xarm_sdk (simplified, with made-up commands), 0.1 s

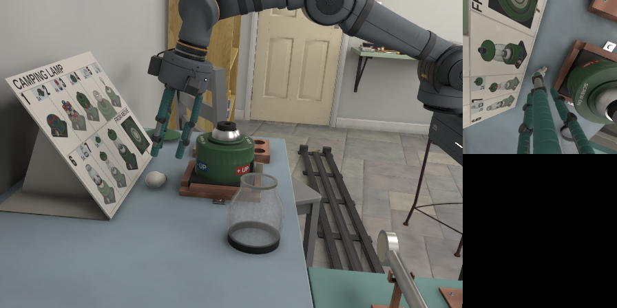R 761 105 89, 22 4 -97, -45 -88 -14, 49. Camera 590 985 406, 3 -94 -34, -100 -6 7
arm.set_servo_cartesian([761.2, 104.6, 89.4, -171.8, -10.2, -28.6])
arm.set_gripper_position(327)

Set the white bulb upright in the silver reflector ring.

arm.set_servo_cartesian([767.7, 108.1, 74.5, -171.9, -11.3, -23.7])
